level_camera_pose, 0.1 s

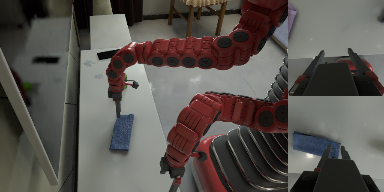R -112 869 826, 0 99 -11, -2 11 99, 33. L 84 796 429, -14 99 -3, -20 0 98, 80. Camera 914, 1 68 73, 100 -1 0
R472717456500599489498511599033 L521699357486599497480500598080

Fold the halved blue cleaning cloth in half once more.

R478715459498597478506522597033
